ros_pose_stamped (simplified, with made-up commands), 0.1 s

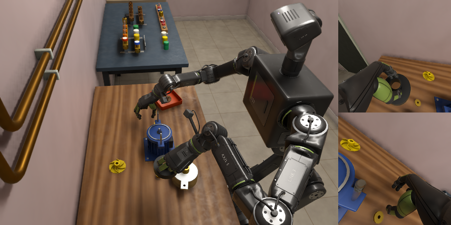R 523 -282 852, 0 1 -100, 100 -8 0, 49, tips 15 15 124, 24 79 125, 6 79 125, -10 40 66, -21 39 60. L 471 138 1003, 28 -41 -87, -82 -57 0, 31, tips 15 -23 124, 24 -68 125, 6 -70 125, -10 -43 56, -22 -42 51. Base. Camera 552 734 1772, -11 -74 -66, -99 13 2
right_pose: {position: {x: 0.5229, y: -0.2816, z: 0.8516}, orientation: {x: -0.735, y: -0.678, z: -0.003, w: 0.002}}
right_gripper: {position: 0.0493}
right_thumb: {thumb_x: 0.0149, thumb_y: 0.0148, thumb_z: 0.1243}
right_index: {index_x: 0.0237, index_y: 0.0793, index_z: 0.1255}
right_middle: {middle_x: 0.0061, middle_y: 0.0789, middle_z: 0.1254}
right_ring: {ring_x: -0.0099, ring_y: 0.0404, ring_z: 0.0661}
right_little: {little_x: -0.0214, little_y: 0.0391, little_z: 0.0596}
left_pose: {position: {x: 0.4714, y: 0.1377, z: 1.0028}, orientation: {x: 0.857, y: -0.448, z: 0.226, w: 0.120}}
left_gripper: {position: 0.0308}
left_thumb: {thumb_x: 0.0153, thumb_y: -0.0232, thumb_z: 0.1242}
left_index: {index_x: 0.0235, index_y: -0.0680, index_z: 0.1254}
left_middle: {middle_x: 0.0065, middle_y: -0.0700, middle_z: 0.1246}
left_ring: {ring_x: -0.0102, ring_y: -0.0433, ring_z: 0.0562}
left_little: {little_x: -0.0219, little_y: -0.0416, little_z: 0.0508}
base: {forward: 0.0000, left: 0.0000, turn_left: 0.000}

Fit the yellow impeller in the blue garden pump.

right_pose: {position: {x: 0.5517, y: -0.2346, z: 0.8524}, orientation: {x: -0.720, y: -0.694, z: -0.005, w: -0.001}}
right_gripper: {position: 0.0497}
right_thumb: {thumb_x: 0.0149, thumb_y: 0.0138, thumb_z: 0.1244}
right_index: {index_x: 0.0237, index_y: 0.0796, index_z: 0.1255}
right_middle: {middle_x: 0.0061, middle_y: 0.0791, middle_z: 0.1255}
right_ring: {ring_x: -0.0106, ring_y: 0.0405, ring_z: 0.0658}
right_little: {little_x: -0.0214, little_y: 0.0393, little_z: 0.0597}
left_pose: {position: {x: 0.4711, y: 0.1378, z: 1.0035}, orientation: {x: 0.856, y: -0.448, z: 0.227, w: 0.120}}
left_gripper: {position: 0.0157}
left_thumb: {thumb_x: 0.0181, thumb_y: -0.0492, thumb_z: 0.1161}
left_index: {index_x: 0.0221, index_y: -0.0552, index_z: 0.1218}
left_middle: {middle_x: 0.0065, middle_y: -0.0569, middle_z: 0.1201}
left_ring: {ring_x: -0.0105, ring_y: -0.0426, ring_z: 0.0561}
left_little: {little_x: -0.0212, little_y: -0.0408, little_z: 0.0514}
base: {forward: -0.0001, left: -0.0001, turn_left: 0.000}
